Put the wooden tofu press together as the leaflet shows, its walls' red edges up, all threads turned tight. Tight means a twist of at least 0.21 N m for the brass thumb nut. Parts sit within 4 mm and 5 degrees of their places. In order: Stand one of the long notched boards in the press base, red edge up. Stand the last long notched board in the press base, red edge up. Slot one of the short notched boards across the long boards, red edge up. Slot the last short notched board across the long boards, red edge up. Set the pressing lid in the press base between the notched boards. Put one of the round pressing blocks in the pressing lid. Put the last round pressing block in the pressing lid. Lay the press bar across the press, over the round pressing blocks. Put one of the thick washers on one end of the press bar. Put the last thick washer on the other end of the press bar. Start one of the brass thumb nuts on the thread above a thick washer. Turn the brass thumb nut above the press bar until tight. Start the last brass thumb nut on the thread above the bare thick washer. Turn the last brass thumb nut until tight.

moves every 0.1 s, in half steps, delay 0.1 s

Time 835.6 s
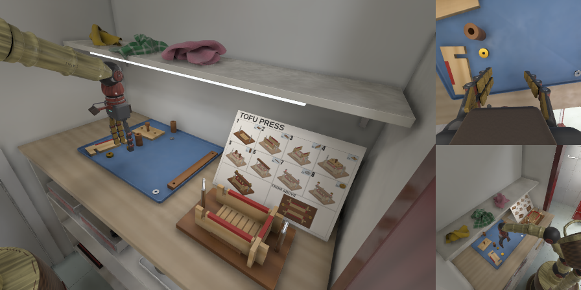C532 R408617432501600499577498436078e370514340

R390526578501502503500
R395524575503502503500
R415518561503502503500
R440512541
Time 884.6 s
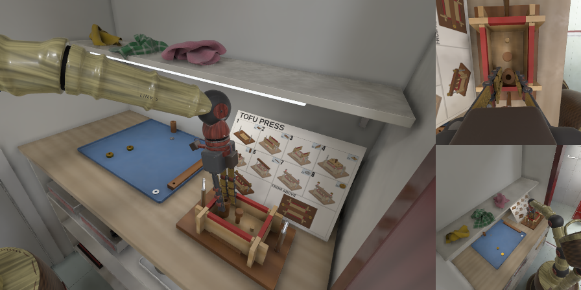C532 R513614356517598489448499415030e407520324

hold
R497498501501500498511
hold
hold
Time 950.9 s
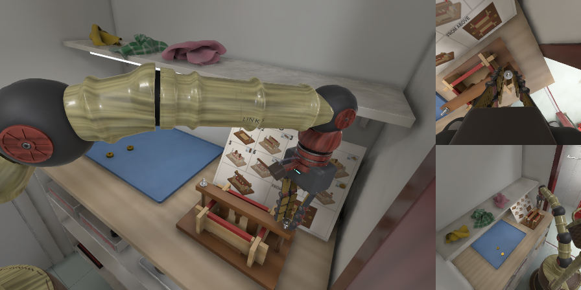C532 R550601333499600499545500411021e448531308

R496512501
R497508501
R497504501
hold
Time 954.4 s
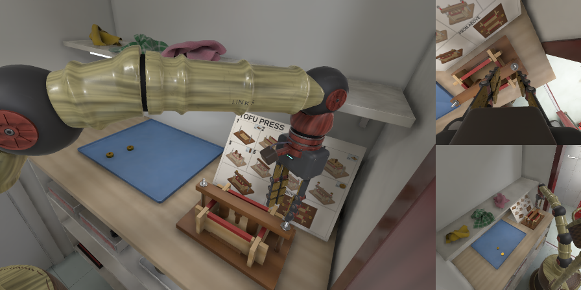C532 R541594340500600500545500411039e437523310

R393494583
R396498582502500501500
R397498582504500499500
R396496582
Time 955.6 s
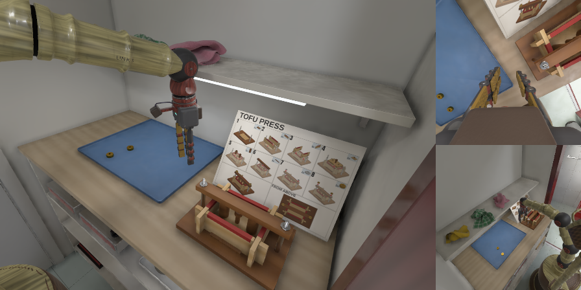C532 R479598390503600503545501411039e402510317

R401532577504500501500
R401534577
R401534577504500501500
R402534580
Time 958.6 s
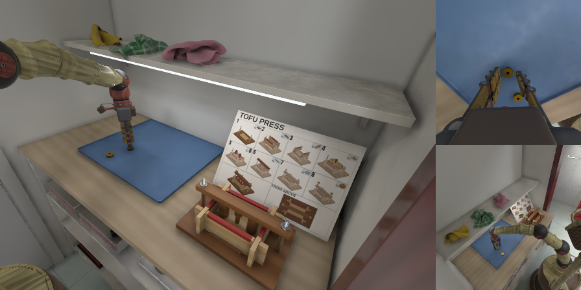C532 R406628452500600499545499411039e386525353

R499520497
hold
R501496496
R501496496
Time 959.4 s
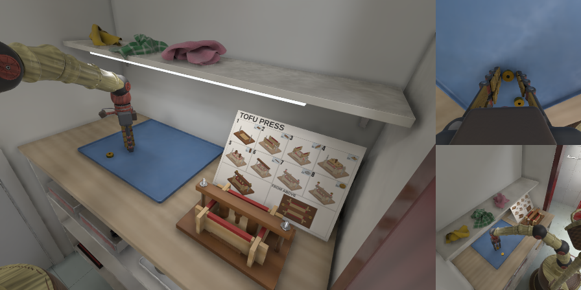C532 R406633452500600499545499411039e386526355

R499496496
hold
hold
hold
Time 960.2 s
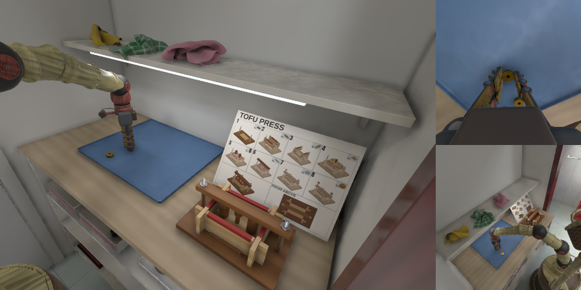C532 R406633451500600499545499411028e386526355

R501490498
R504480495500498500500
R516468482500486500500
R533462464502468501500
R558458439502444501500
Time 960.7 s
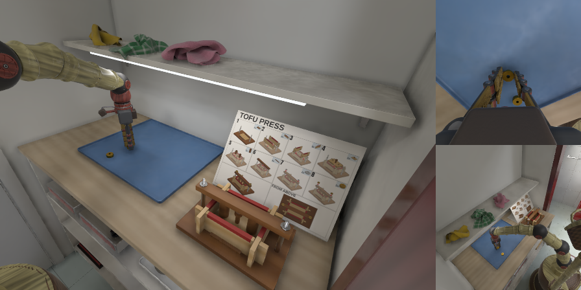C532 R407630450500600499549499413027e387525353

R579458419500424500500
R591460408498412499500
R594462406498410499500
R594462406498410499500
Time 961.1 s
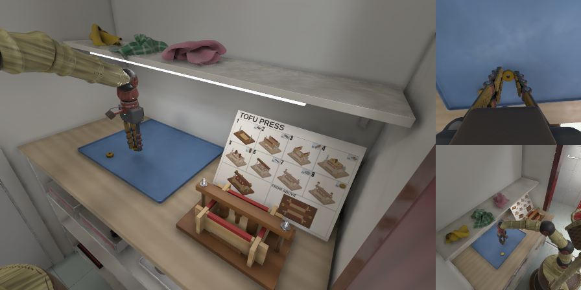C532 R422622435499600500585501447027e391518341

R594460406499408497500
R594462406499408497500
R594462405499408497500
R594462405498408499500
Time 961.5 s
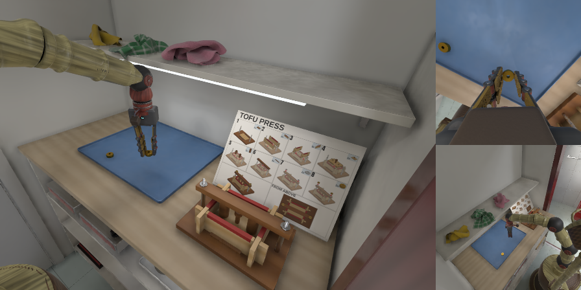C532 R441614416499600500599501511027e394512328

R594460405498408499500
R596460405499410497500
R596460407499410497500
R594460406499408497500
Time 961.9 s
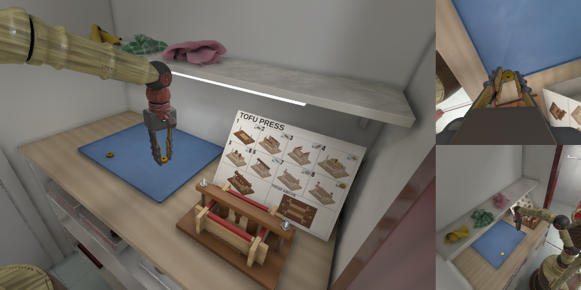C532 R461607397499600500571501570027e397510318

R594462405499408497500
R594464405499410497500
R591466410498414499500
R572474427498430499500
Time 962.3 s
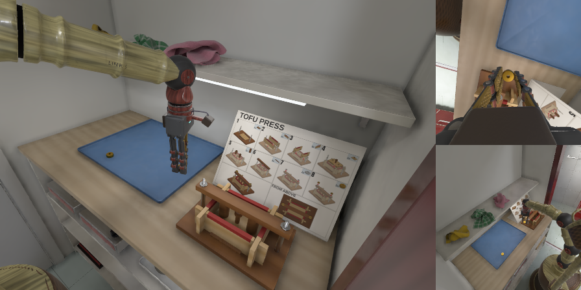C532 R481599377499600500513500599027e401509312

R553482448499450497500
R526492473499472497500
R508494490
hold
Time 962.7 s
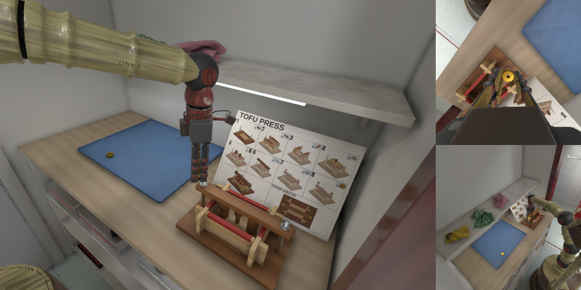C532 R492596366499600500475500597027e405509310

hold
hold
hold
R496498501
hold
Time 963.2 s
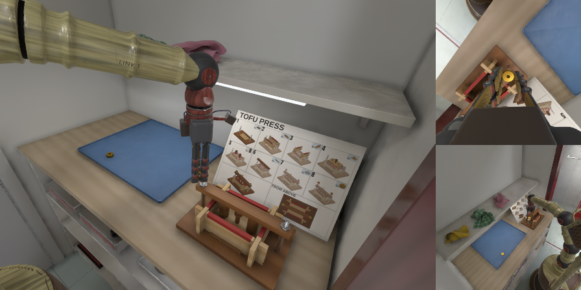C532 R492596366499600499474501597027e405509310

hold
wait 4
R512496502
R523496506
R522500505
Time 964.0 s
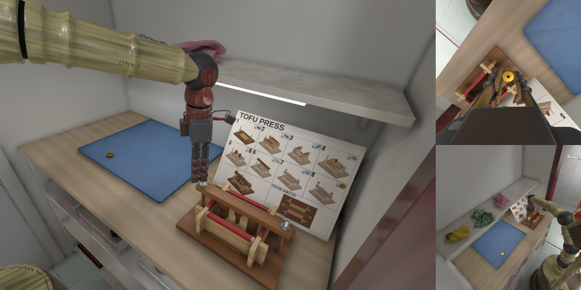C532 R493596366500600499474501597027e406509310

R512502502
R503500499
R499500497
R498504499
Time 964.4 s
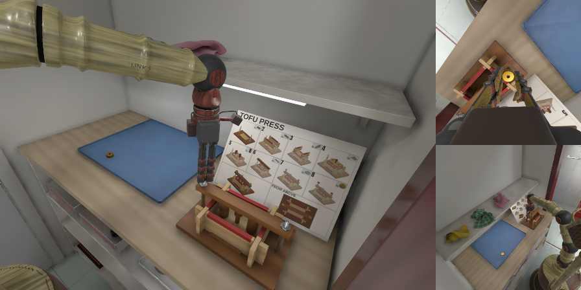C532 R496596367499600499474501597027e408510312

R498506499498500499500
R498508499
R498508499
hold
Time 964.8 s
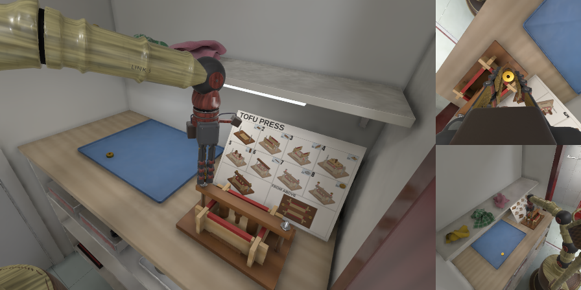C532 R496598367500600498474501597027e409511312

hold
hold
R499502497
R501508498
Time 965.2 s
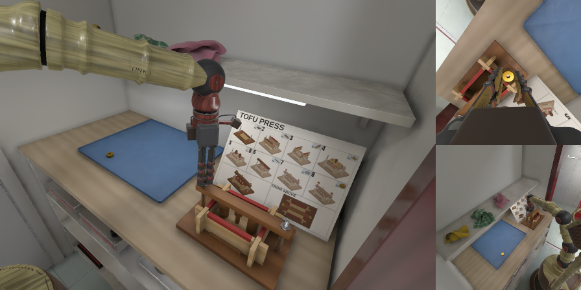C532 R496599367500600498474501597027e409511312

R501510498
R498508499500508500500
R498504499501548498500
R500500500501592498500
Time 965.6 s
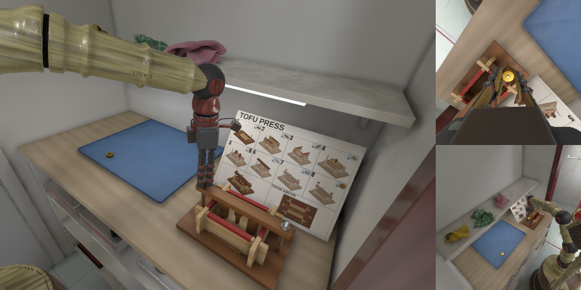C532 R496601367500600499480501598028e409511313

R500500500500616500500
R500500500502620501500
R500500500501620498500
R500500500501620498500
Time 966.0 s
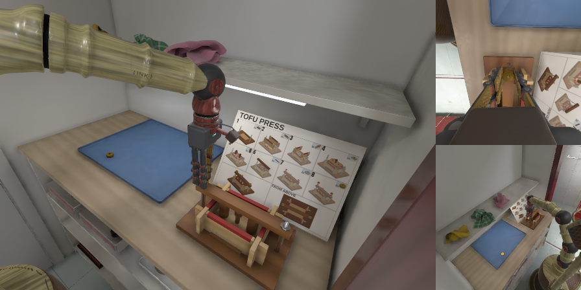C532 R496601367499600499558501582027e409511313

R501500498501620498500
R501500498503622499500
R501500498503622499500
R499500497501620498500
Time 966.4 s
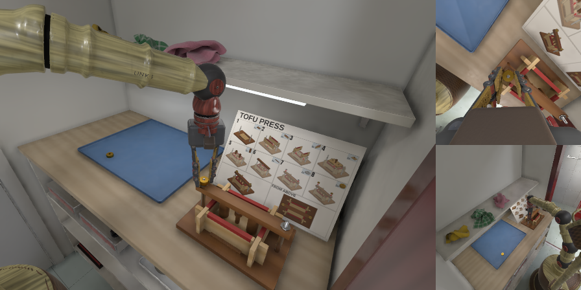C532 R497601367499600499600501508027e410511313

R499500497501620498500
R499500497501620498500
R499500497501620498500
R499500497501620498500
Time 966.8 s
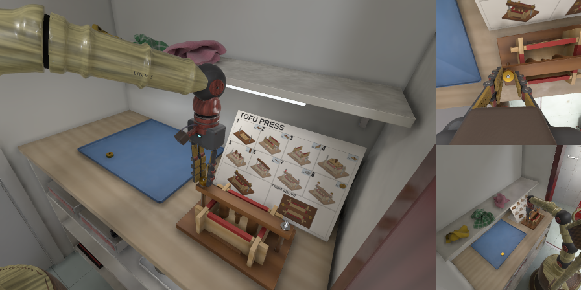C532 R497601367499600499571500429027e410511313

R499500497501620498500
R499500497499620497500
R498500499500622500500
R498500499500622500500
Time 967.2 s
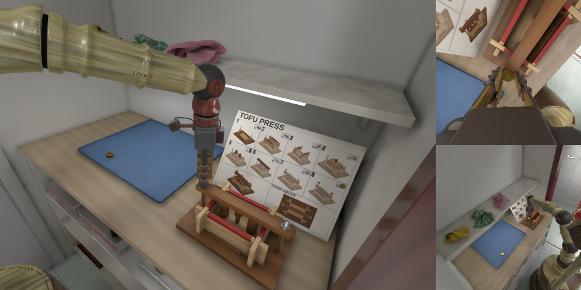C532 R497601367500600499492499400027e409511312

R498500499500620500500
R498500499501620498500
R498500499501620498500
R498500499501620498500
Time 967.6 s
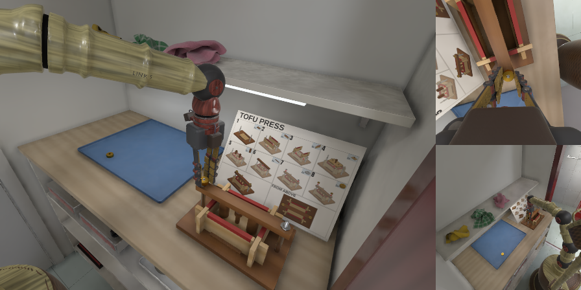C532 R497601367500600499418499442027e409511312

R498500499501620498500
R498500499501620498500
R498500499501622498500
R498500499501614498500
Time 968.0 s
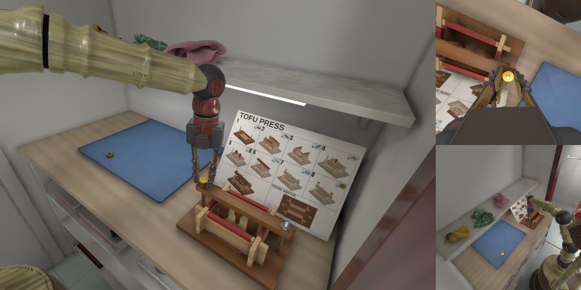C532 R496602367499600499403500525027e409511313

R498500499501580498500
R498500499501542498500
R498500499498516499500
hold
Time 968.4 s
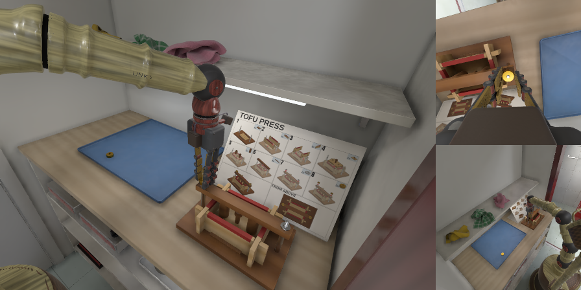C532 R496602367499600499427500568027e409511312

hold
R498500499501498498510
R498500499501494498509
R498500499501492498500
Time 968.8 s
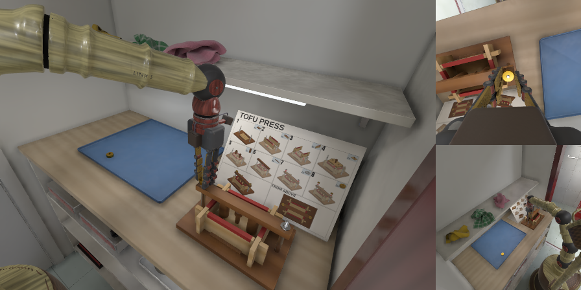C532 R496602367499600499427500568027e409511313

R498500499500484500500
R501500498500446500500
R499500497500404500500
R499496497500384500500
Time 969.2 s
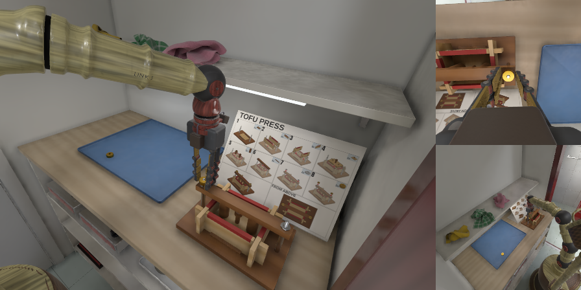C532 R497602367499600499411500545037e410511313

R497496497500380500500
R499496497500378500500
R499496497500378500500
R500496500500378500500
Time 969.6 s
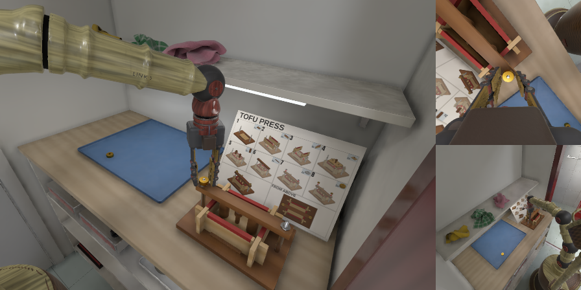C532 R496602367500600499408499460037e409511312

R500496500500380500500
R500498500500380500500
R499496497500380500500
R499496497500378500500
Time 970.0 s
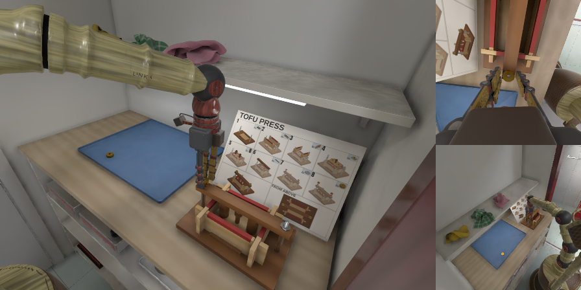C532 R497602367500600499472499404037e409511312

R498496499498378499500
R498498499498378499500
R497498501499380502500
R498496499499380502500
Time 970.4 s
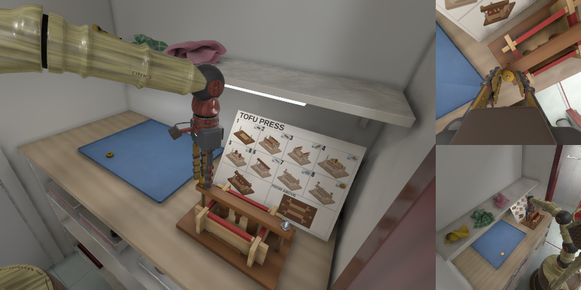C532 R497602367500600499557499418037e409511312

R500496500500380500500
R498496499500378500500
R498498499500378500500
R498498499500378500500
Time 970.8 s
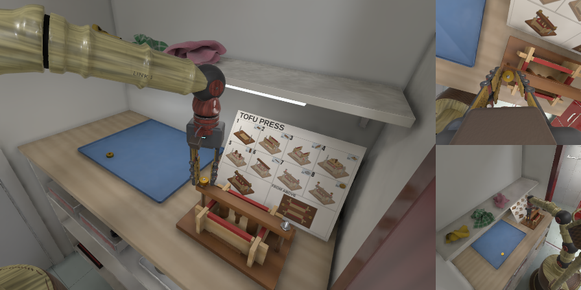C532 R497602367500600499600500503037e409511312

R498498499500380500500
R497496497500380500500
R497496497500380500500
R497496497498378499500
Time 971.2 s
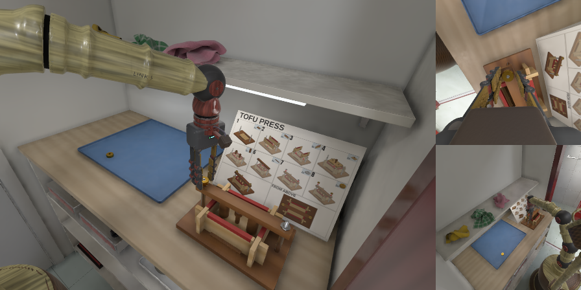C532 R496602367499600499562501579037e409511312

R498496499498378499500
R498496499499380502500
R499496497499388502500
R499498497500428500500
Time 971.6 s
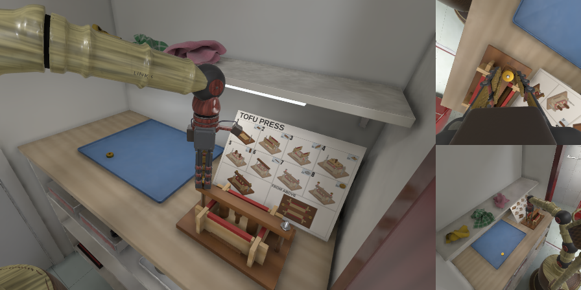C532 R496602367499600498481501598037e410511313

R496498499500472500500
R496496499
hold
R501496498500502500486
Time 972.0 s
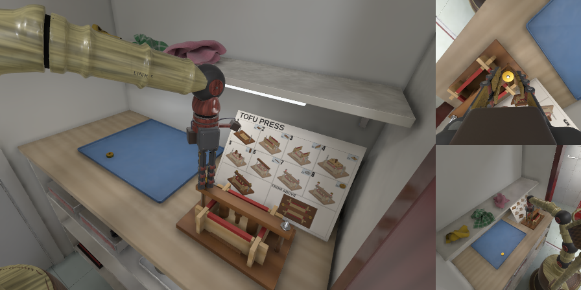C532 R496602367499600498468501595037e409511313

R499498497
R499498497501506498500
R498498499501508498500
R498496499500514500500
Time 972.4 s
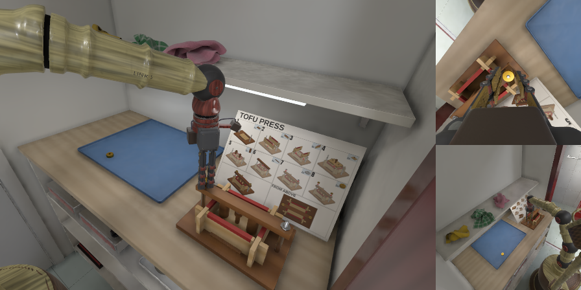C532 R496602367500600498471501596034e409511313

R498496499502552501500
R498496499502594501500
R498496499501616498500
R498496499501620498500
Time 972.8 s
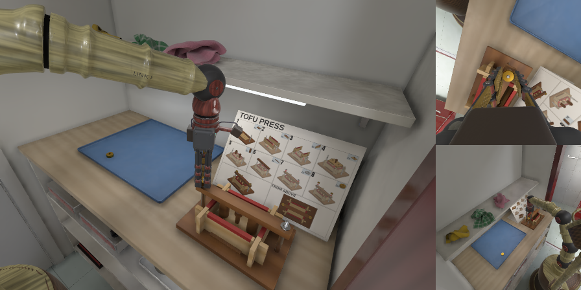C532 R496602367499600499518501598028e409511313

R500496500500620500500
R500496500500620500500
R500496500501620498500
R498496499501620498500
